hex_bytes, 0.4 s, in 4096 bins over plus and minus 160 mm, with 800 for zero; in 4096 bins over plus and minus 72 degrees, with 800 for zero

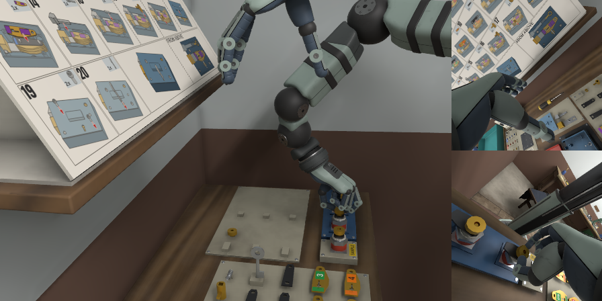R 217 466 840, 0 100 -1, 86 0 -51, 9, tips 14 25 90, 15 54 91, 6 38 53, -9 36 47. L 49 86 479, 0 100 0, 100 0 -9, 81, tips 13 10 103, 18 -89 104, 3 -89 105, -11 -90 102. Base. Camera 1320, -2 34 94, 100 6 0

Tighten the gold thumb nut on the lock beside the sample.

7FC80F7FA80680C3D7DA17F77D68027FE82C8038008008008008008007F07F7804800800800000800800800800800800800800800800800800800800800
